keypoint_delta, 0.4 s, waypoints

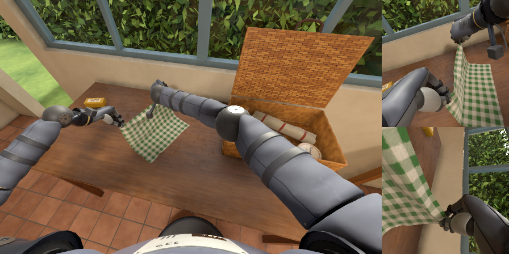R -136 503 608, 37 72 58, -79 -8 61, 0, tips 17 50 124, 23 59 127, 4 45 124, -12 47 122, -28 49 109. L -308 502 406, 38 92 2, -12 7 -99, 0, tips 15 -44 124, 19 -53 126, 4 -47 125, -13 -47 121, -27 -50 110. Base. Head 0 52. Camera 685, 0 79 62, 100 0 0

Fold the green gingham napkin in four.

R506521498493501501493501501t501519492i497481494m501496498l500500500 L508520494496502504496502504t503480491i500515494m501505497r500500500 B500500500
